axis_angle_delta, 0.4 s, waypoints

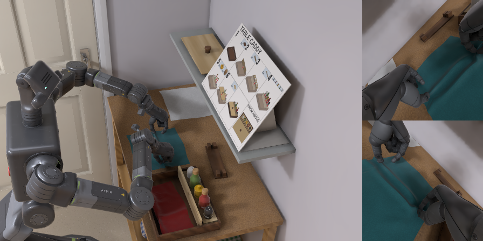R 497 91 13, -1 4 -100, 97 25 0, 0, tips 16 38 123, 17 53 123, 7 45 63, -10 43 56, -22 42 51. L 523 271 27, -9 -2 -100, -97 23 8, 12, tips 15 -28 124, 15 -67 125, 7 -43 73, -10 -40 66, -21 -39 59. Base. Camera 142 -1325 1468, 22 73 -64, 96 -28 2

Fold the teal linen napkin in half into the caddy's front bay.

right position: 0.0 0.0 -0.1; gripper: 0.1; thumb: 0.0 0.9 -0.3; index: 0.1 -0.7 -0.3; middle: 0.0 0.0 0.0; ring: 0.0 0.0 0.0; little: 0.1 -0.1 0.1
left position: 0.8 0.0 -1.0; rotation: 0.31 0.95 -0.03 1.4; gripper: 1.2; thumb: 0.0 0.0 0.0; index: -0.1 0.0 0.0; middle: 0.0 0.0 0.1; ring: 0.0 0.0 0.0; little: 0.0 0.0 0.0
